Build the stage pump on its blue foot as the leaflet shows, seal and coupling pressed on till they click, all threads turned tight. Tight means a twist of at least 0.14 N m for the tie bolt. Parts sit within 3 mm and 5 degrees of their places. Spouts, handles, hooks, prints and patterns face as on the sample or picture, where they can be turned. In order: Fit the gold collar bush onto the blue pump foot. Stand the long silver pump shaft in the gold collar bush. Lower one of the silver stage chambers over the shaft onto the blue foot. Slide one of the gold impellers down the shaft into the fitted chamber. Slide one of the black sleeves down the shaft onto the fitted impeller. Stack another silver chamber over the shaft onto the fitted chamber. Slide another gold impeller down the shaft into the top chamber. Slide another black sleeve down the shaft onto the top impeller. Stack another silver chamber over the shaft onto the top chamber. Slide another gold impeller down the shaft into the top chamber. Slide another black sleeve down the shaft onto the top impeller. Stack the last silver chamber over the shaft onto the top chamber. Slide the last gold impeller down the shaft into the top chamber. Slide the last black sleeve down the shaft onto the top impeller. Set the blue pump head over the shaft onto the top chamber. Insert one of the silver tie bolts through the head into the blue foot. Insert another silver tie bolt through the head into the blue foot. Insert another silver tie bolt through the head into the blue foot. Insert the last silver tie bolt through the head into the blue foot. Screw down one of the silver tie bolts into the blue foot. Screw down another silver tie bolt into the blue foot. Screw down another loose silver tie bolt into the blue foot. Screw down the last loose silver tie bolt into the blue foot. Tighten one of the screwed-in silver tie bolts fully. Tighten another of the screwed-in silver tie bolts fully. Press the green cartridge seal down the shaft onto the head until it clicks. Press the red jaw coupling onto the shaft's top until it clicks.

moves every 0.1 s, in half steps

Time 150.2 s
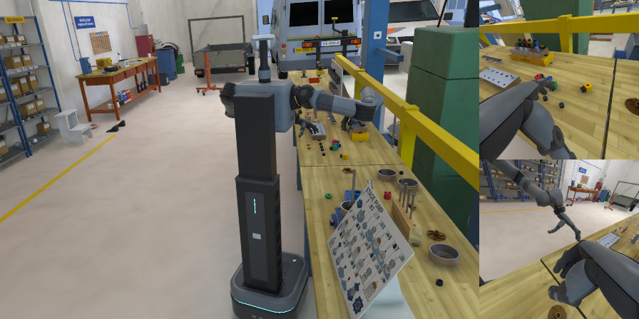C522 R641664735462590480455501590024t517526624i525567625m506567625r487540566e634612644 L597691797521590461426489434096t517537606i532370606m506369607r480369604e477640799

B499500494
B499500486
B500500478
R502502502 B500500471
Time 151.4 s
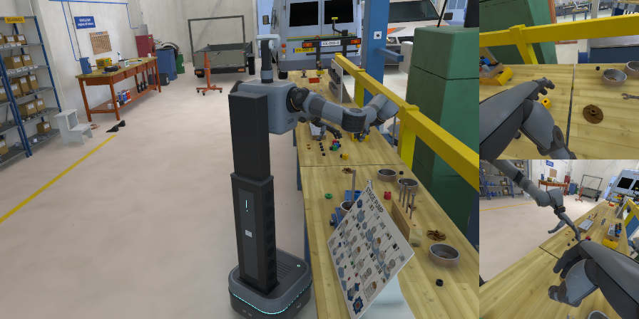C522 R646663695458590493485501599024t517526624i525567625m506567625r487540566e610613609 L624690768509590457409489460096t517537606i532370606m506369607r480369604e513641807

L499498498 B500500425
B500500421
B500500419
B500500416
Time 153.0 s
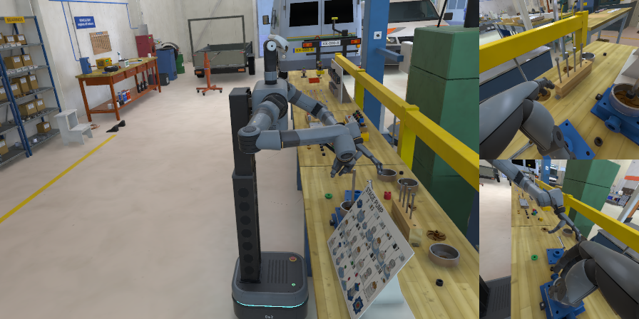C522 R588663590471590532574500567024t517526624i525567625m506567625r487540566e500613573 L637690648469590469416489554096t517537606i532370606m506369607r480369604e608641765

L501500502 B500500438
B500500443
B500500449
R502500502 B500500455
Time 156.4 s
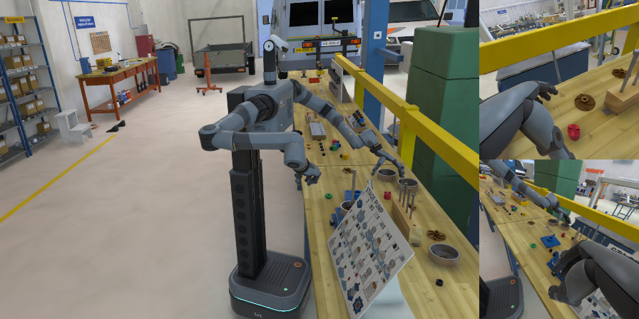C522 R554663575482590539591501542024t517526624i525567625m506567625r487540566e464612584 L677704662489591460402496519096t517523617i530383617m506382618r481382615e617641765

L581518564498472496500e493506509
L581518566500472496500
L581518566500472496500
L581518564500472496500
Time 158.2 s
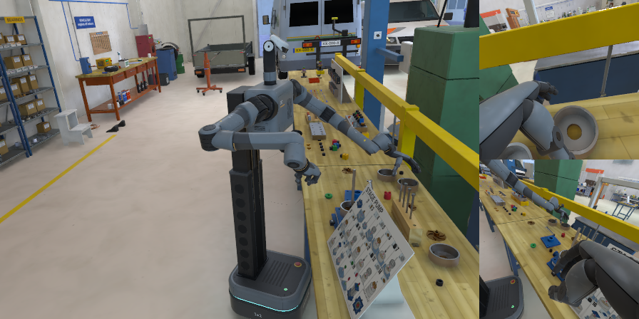C522 R554663575482590539591501542024t517526624i525567625m506567625r487540566e464613584 L709714682507590458401500483096t517523617i530383617m506382618r481382615e617646757

L506528466
L504528474
L501528484
L500526494
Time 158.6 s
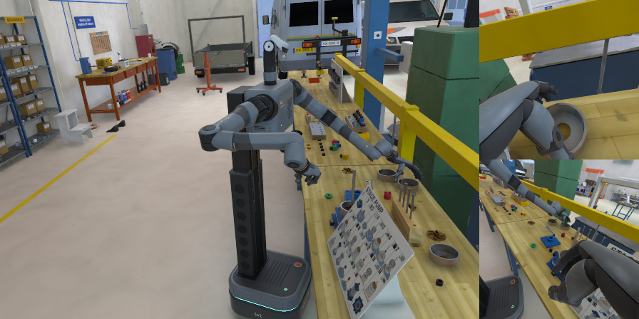C522 R554663575482590539591501542024t517526624i525567625m506567625r487540566e464613584 L709720676507591458401500483096t517523617i530383617m506382618r481382615e617649749

L500524500t500497501i500503502m500503502r500504502
L500518502t500495502i499505503m500505503r501506503
L500512500i499505503m500505503r501506503
Lt500496502i499505503m500505503r500504503
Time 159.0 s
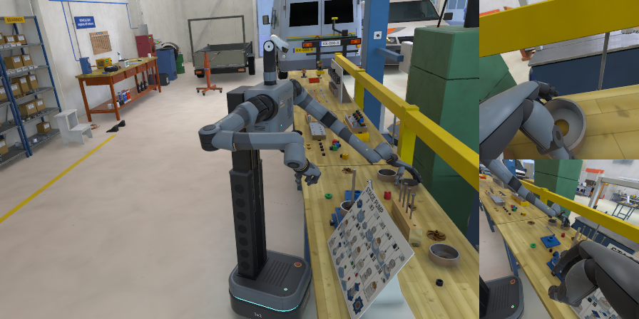C522 R554663575482590539591501542024t517526624i525567625m506567625r487540566e464613584 L709724676507590458401500483096t517519618i530388620m506386621r481388618e616650746

Li499505503m500505503r500504502
Lt500497502i499505503m500505503r500504502
Lt500497502i499505503m500505502r500505502
Lt500497502i499505502m500506501
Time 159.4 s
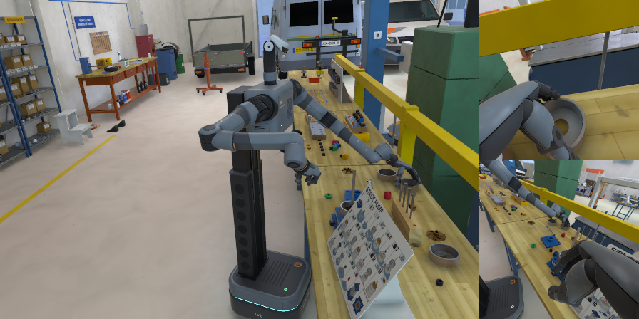C522 R554663575482590539591501542024t517526624i525567625m506567625r487540566e464613584 L709724676507590458401500483096t517517620i529392623m506391624r482392620e616650746

Lt500496502i500505502m500505500r500503501
Lt500495502i500499500m500505500r501506500
Lt500496501i500499500m500501500
L500498500t500486504i500506502m500503501
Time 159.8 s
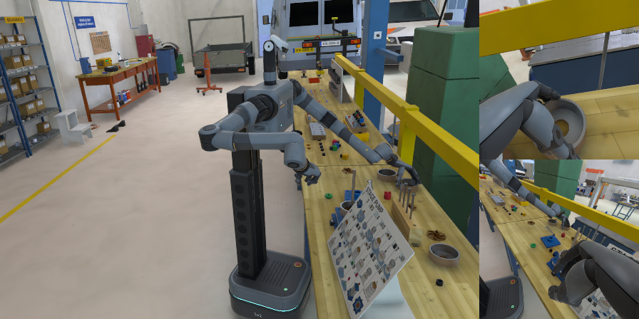C522 R554663575482590539591501542024t517526624i525567625m506567625r487540566e464613584 L709724676507590458401500483096t517515621i529394623m506396624r483399621e616650746

L500492500t500476504i499513503m500507501
L500482502t500473504i499515504m500510501
L500472500t501474504i499517504m500515500
L500460500t502472504i499519504r500505500e510480521
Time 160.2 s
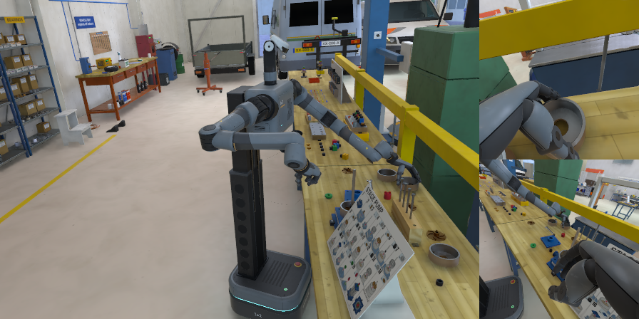C522 R554663575482590539591501542024t517526624i525567625m506567625r487540566e464613584 L709721676507591458401500483096t516510622i529395624m506395625r483399621e617649748

L500456500r500506501
L500464500i499518504
L500480500
hold
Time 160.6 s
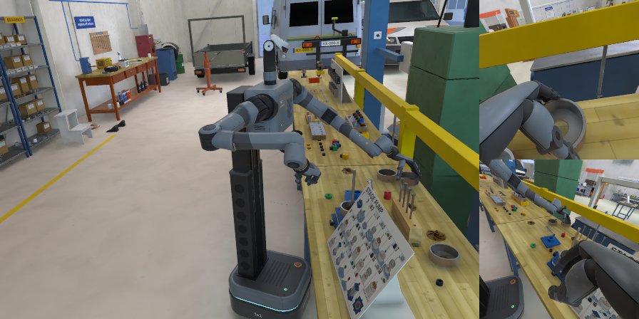C522 R554663575482590539591501542024t517526624i525567625m506567625r487540566e464612584 L710714676507591458401500483096t516512622i529397624m506396624r483402621e618646752

L500496500
hold
hold
L492492495502502500500
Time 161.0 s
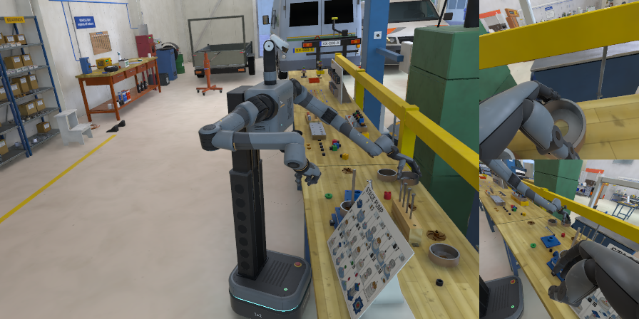C522 R554663575482590539591501542024t517526624i525567625m506567625r487540566e464612584 L709714676507591458401500483096t516512622i529397624m506396624r483402621e618646752

L483484489502506500500
L472468478500512500500
L460454469500514500500
L447440458500518500500
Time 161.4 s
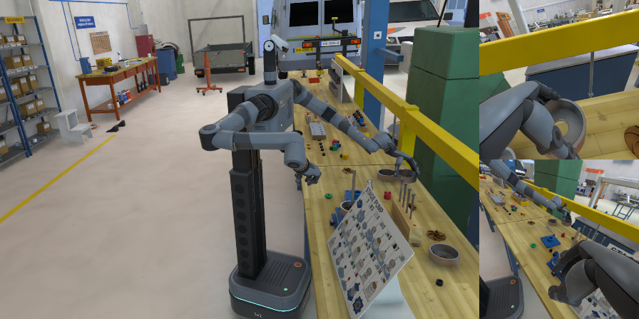C522 R554663575482590539591501542024t517526624i525567625m506567625r487540566e464612584 L702706670504591458400500491096t516512622i529397625m506396624r483402621e618644756

L440434452500522500500t503470505i499516504m500513501r500503500e510476527
L438430448498522500500e514472523
L438430450500522500500
L438430450500524502500
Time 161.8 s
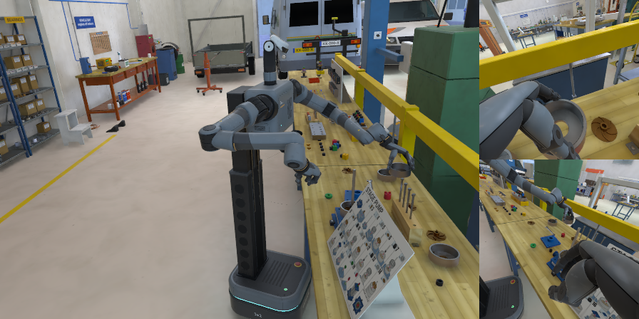C522 R554663575482590539591501542024t517526624i525567625m506567625r487540566e464613584 L689692660497591458400501508096t517513622i529397625m506397625r483402621e620640761

L438430450500524502500
L440430450500522500500
L438432448500522500500
L436436446500522500500e517476489
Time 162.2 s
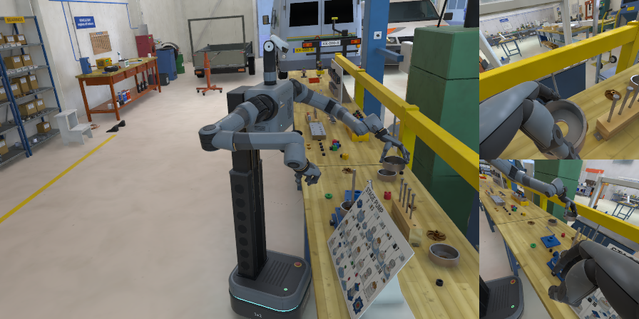C522 R554663575482590539591501542024t517526624i525567625m506567625r487540566e464613584 L675677649490591459403501524096t517513622i529398625m506397625r483402621e623635760

L434444447500522500500e517478483
L430452443498522502500e514486477
L426458441500524502500e514492469
L423462439500524500500e513494463
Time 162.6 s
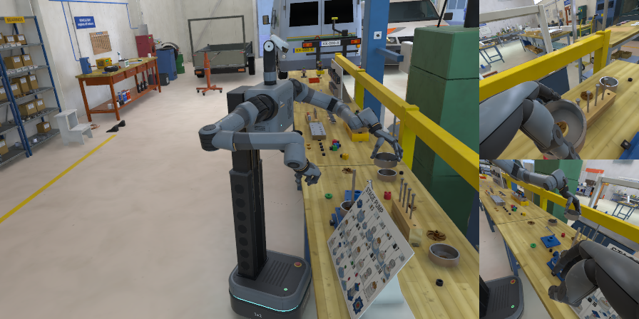C522 R554663575482590539591501542024t517526624i525567625m506567625r487540566e464613584 L660667636483591462409500540096t517513622i529398625m506397625r483402621e626632755

L423464437500522500500e513494459
L423466437500522500500e511496457
L421466438500522500500e510494451
L423466439500522500500e510492447
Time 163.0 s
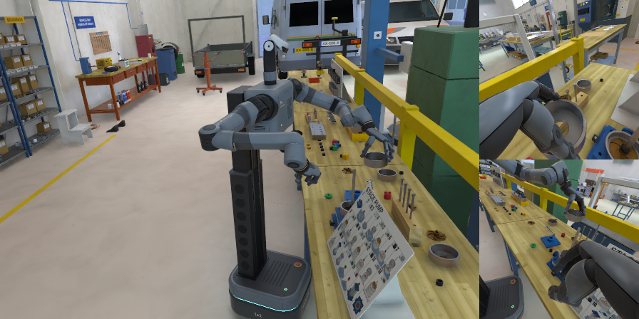C522 R554663575482590539591501542024t517526624i525567625m506567625r487540566e464612584 L643660623477591465416500555096t517513622i529398625m506397625r483402621e629631746

L423466439500522500500e508494443
L423466437500522500500e508490439
L423466437498522502500e505486437
L423466439498522502500t502470505i499515503r499503501e501484436
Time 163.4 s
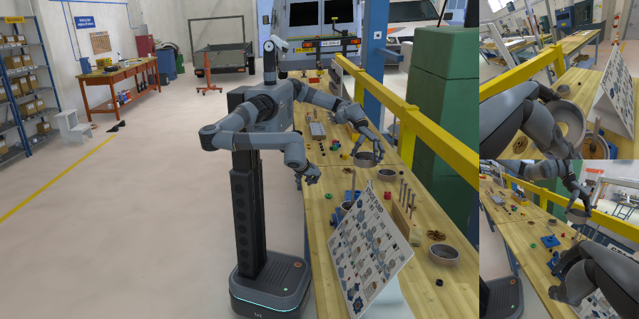C522 R554663575482590539591501542024t517526624i525567625m506567625r487540566e464613584 L626653609471591469426500568096t517513622i529398625m506397625r483402621e631628733

L426470441500522500500
L436480450500518500500
L451490461500514500500i500514503r499502500
L470500476
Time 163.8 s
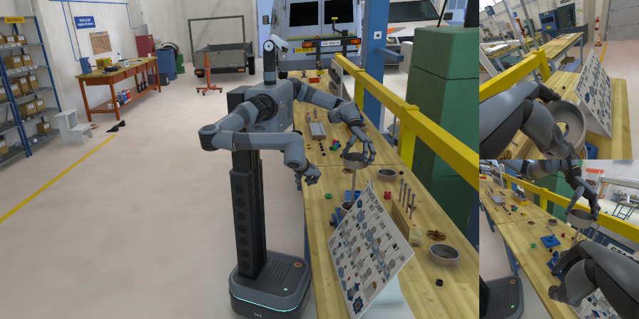C522 R554663574482590539591501542024t517526624i525567625m506567625r487540566e464612584 L613650599468591473435500576096t517514622i529398625m506398625r483403621e630626720

L485506489498504500500
hold
hold
hold
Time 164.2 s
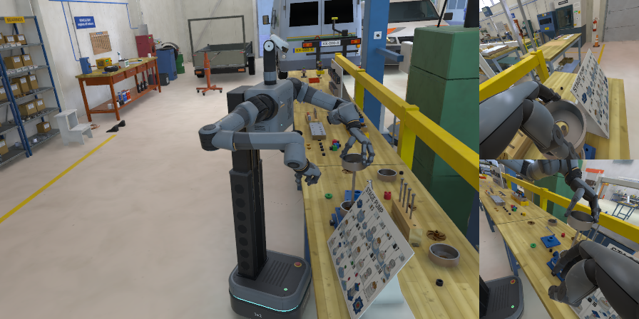C522 R554663575482590539591501542024t517526624i525567625m506567625r487540566e464612584 L612651599467590473436500577096t517514622i529398625m506398625r483403621e629627719

hold
L500504498498500500500
L502512498496500502500i500514503r499502500
L502526500496500504500i500514503r499502500
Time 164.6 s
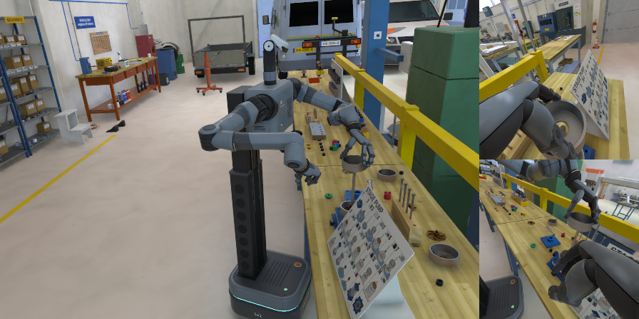C522 R554663574482590539591500542024t517526624i525567625m506567625r487540566e464612584 L612653598466590471436501577096t517514622i529398625m506398625r483403621e629628720

L502538500496500502500i500514503r499502500
L502552500i500514503r499503501
L500566500i500513503r499503501e488526507
L498576500i500513503r499503501e486530507
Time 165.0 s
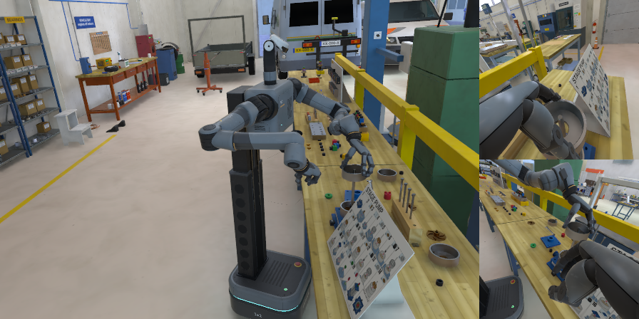C522 R554663575482590539591501542024t517526624i525567625m506567625r487540566e464612584 L613666598466589470436502577096t517514622i529398625m506398625r483403621e626633721

L500580500i500513503r499502500e482534505
L500582502i500513503r499502500e480536505
L500582502i500513503r499502500e478534504
L500582500i500513503r499502500e478534502
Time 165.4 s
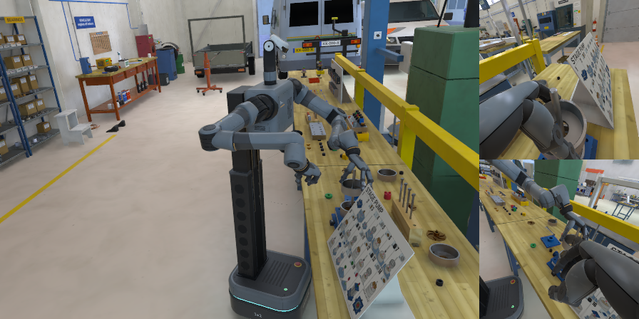C522 R554663575482590539591501542024t517526624i525567625m506567625r487540566e464612584 L613684598466589470436501577096t517514622i529398625m506398625r483403621e622641722

L500580500i500513503r499502500e478532500
L498572502i500513503r499502500e478528500
L500558502t501470505i500513503r499503501e480522499
L500542502i500513503r499503501e486516499
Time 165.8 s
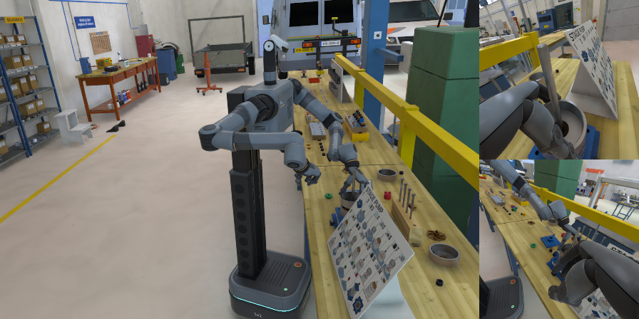C522 R554663575482590539591501542024t517526624i525567625m506567625r487540566e464612584 L613698598466589470436501577096t517514622i529398625m506398625r483403621e618647722

L498526500i500513503r499503501e492510499
L500512500i500513503r499502500
L500508500i500513503r498501500
Lt502470505i500513503r498501500
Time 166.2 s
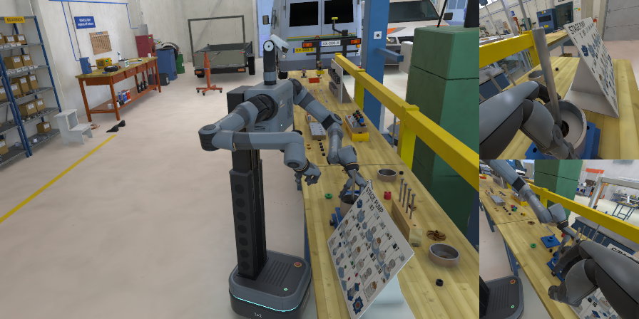C522 R554663575482590539591501542024t517526624i525567625m506567625r487540566e464612584 L613701598466589470436502577096t517514621i529398625m506398625r483403621e616648722

Li500513503r498502500
Li500513503r498502500
Li500513503r498502500
L500504500t501477505i500510502m500508500r499502500
Lt500493502i500503501m500503500r500501500
Lt500501500i500499500m500499500r500499500
Lt500501499i500498499m500499500r500498500
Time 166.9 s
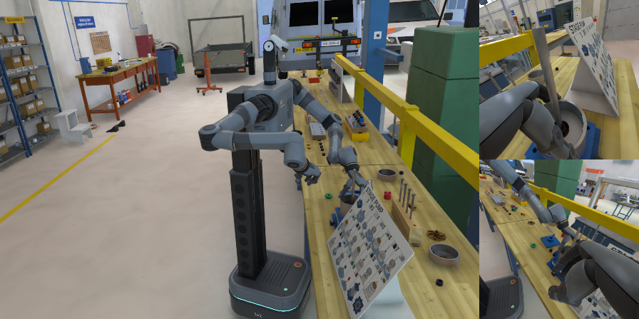C522 R554663575482590539591501542024t517526624i525567625m506567625r487540566e464612584 L613701598466589470436501577096t517516621i529397625m506397625r483403621e616648721

Lt500501499i500498499m500498500r500497500
Lt500501499i500497499m500497500r500497500
Lt500505497i501492496m500492497r499493500
Lt500506496i501488494m500491496r499488497
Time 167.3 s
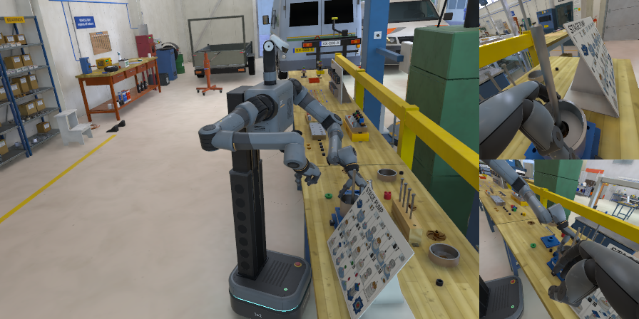C522 R554663575482590539591501542024t517526624i525567625m506567625r487540566e464612584 L613701598466589470436502577096t517518619i529395624m506393624r483399621e616648721

Lt500503498i501491495r499488496
Lt500499500i501495496r499492497
L500498500i500497498
L500494500
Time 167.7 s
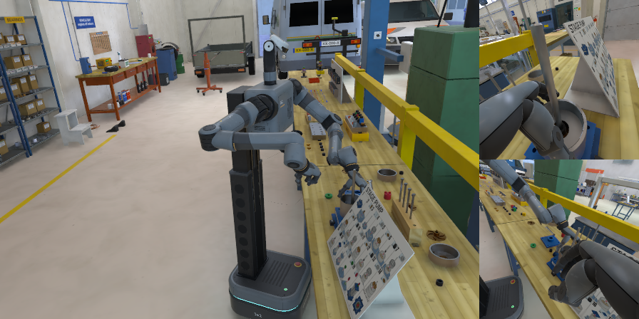C522 R554663575482590539591501542024t517526624i525567625m506567625r487540566e464612584 L613701598466589470436502577096t517520618i530389620m506387621r481387618e616648721

L500490502
L506480506
L515466513
L534456528
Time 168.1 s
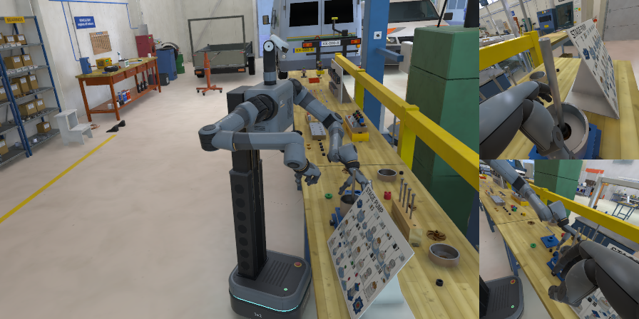C522 R554663574482590539591500542024t517526624i525567625m506567625r487540566e464612584 L614697599466589470436502577096t517519618i530387620m506387621r481387618e618647723

L551452542
L566454553e538456553
L566456555e536454554
L551468542500500502500e525462542
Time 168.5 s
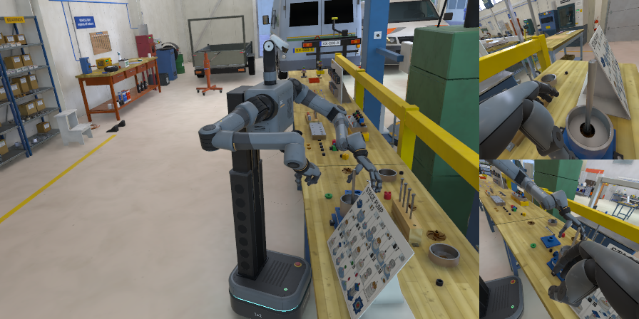C522 R554663575482590539591500542024t517526624i525567625m506567625r487540566e464613584 L627687609466589470436502577096t517519618i530387620m506387621r481387618e625639734

L532480526
L515490511
L504498504
hold
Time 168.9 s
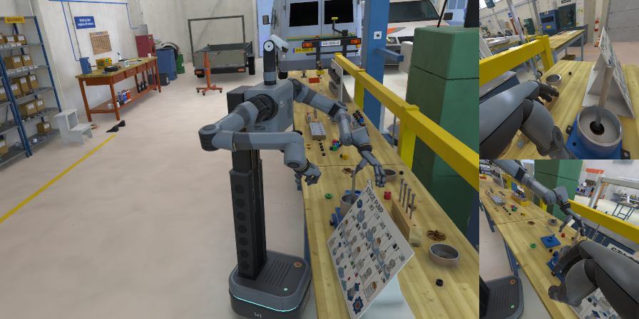C522 R554663575482590539591500542024t517526624i525567625m506567625r487540566e464612584 L631684613465589470436501577096t517519618i530387620m506387621r481387618e627635737

hold
hold
Lt500499501i500501501m500507501r500502500
Lt500498502i500503502m500533498r502523503
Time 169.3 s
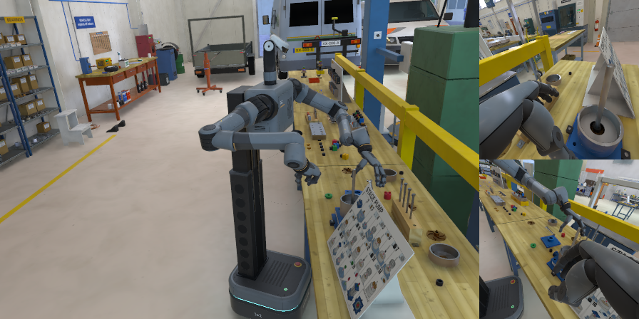C522 R554663575482590539591501542024t517526624i525567625m506567625r487540566e464612584 L631685613465589470436501577096t517519618i530388620m506390622r481388618e627635737

Lt500494503i500506503m500556481r505555491
Lt500493504i500507503m500559460r505568461
Lt500495502m500537461r503548451
Lr501520462
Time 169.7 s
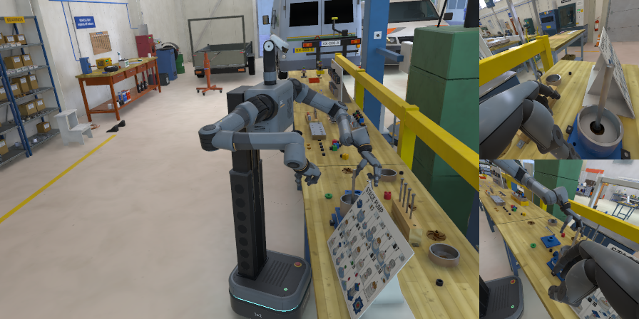C522 R554663575482590539591501542024t517526624i525567625m506567625r487540566e464612584 L631685613465589470436501577072t518513622i529394624m506454584r487459579e627635737

hold
Lm500501494r500501493
Lr500500495
L504502502500498500500t499488502i499509501
